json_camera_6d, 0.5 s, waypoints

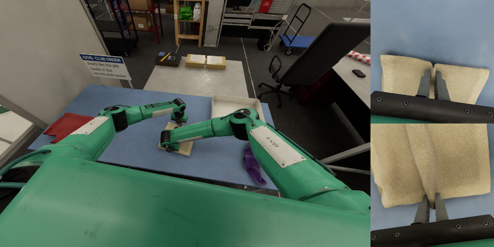R -85 170 828, 4 45 89, 96 22 -15, 12. L -42 15 937, -1 62 78, 97 20 -15, 10. Base. Head 10 55. Camera 809, 0 -57 -82
{"right": {"position": [-0.085, 0.170, 0.828], "rotation": [0.266, -0.867, 0.421, 0.963, 0.221, -0.153], "gripper": 0.012}, "left": {"position": [-0.042, 0.015, 0.937], "rotation": [0.252, -0.757, 0.603, 0.968, 0.203, -0.149], "gripper": 0.010}, "base": [0.000, 0.000, 0.000], "head": [0.176, 0.958]}

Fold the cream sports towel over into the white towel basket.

{"right": {"position": [-0.084, 0.140, 0.786], "rotation": [0.273, -0.867, 0.417, 0.961, 0.229, -0.153], "gripper": 0.007}, "left": {"position": [-0.041, -0.015, 0.893], "rotation": [0.262, -0.750, 0.607, 0.965, 0.215, -0.151], "gripper": 0.005}, "base": [0.000, 0.000, 0.000], "head": [0.175, 0.958]}
